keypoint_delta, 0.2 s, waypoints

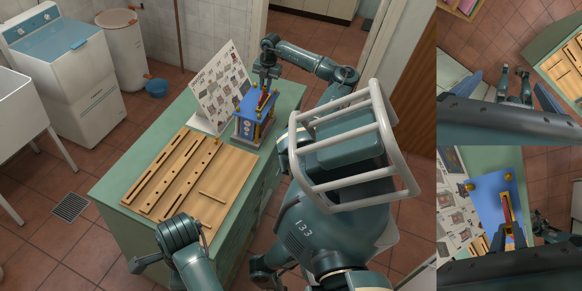R 192 838 1071, 0 100 0, 88 0 -47, 16. L -72 708 243, 0 100 0, -5 0 100, 110. Base. Camera 1108, -1 75 66, 100 1 0

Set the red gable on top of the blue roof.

R502505501509500496491500504 L500500500 B500500500
